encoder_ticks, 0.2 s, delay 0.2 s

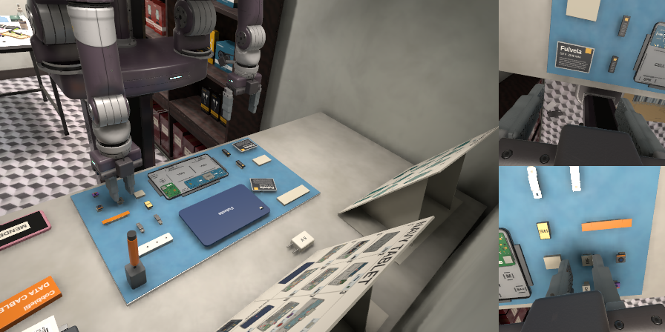R joints 1 28 35 109 4 6 -10, 368 -189 48, 0 0 -100, 8 -100 0, 28. L joints 5 9 28 131 -1 12 -4, 306 218 140, 0 0 -100, 0 -100 0, 94. Torso joints 785. Base. Camera 932 -361 578, -55 58 -60, 64 75 14
2064,2372,2451,3293,2090,2119,1939,28,2108,2146,2364,3540,2033,2186,2002,94,785,0,0,2048

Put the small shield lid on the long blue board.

2077,2372,2453,3293,2073,2118,1999,28,2108,2146,2365,3540,2031,2185,2004,94,785,0,0,2048
